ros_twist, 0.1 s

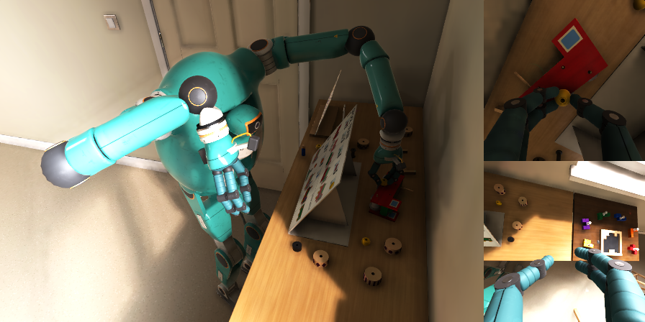R 440 -304 401, 42 -7 -90, 45 -85 27, 31, tips 0 -25 145, 12 24 146, -12 24 147. L 515 262 87, 1 2 -100, -60 -80 -2, 15, tips 0 16 145, 12 -16 146, -12 -16 146. Base. Camera 822 -629 907, -59 52 -62, 72 68 -11

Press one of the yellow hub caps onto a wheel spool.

right_twist: {linear: {x: 0.000, y: 0.000, z: 0.000}, angular: {x: 0.00, y: 0.00, z: 0.00}}
right_gripper: {position: 0.031}
right_thumb: {thumb_x: 0.000, thumb_y: 0.000, thumb_z: 0.000}
right_index: {index_x: 0.000, index_y: 0.000, index_z: 0.000}
right_middle: {middle_x: 0.000, middle_y: 0.000, middle_z: 0.000}
left_twist: {linear: {x: -0.001, y: 0.000, z: -0.023}, angular: {x: 0.00, y: 0.00, z: 0.00}}
left_gripper: {position: 0.000}
left_thumb: {thumb_x: 0.000, thumb_y: 0.000, thumb_z: 0.000}
left_index: {index_x: 0.000, index_y: 0.000, index_z: 0.000}
left_middle: {middle_x: 0.000, middle_y: 0.000, middle_z: 0.000}
cmd_vel: {linear: {x: 0.000, y: 0.000}, angular: {z: 0.00}}
